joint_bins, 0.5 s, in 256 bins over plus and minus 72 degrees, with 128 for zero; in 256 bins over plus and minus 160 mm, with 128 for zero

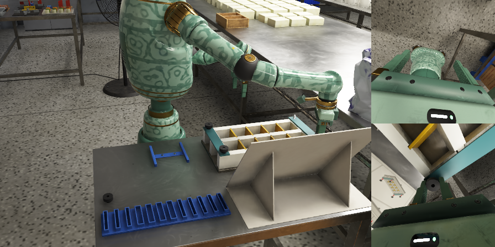R joints 54 54 -42 47 -146 100 160, 487 -580 889, 0 0 -100, 43 90 0, 30. L joints 28 -6 -38 87 63 -139 94, 412 13 836, 0 0 -100, 0 -100 0, 110. Torso joints 377. Base. Camera -272 -1558 1545, 22 85 -47, 97 -25 1

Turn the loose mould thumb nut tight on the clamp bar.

131 130 119 129 136 124 71 98 128 128 128 128 128 128 128 255 128 128 128 128
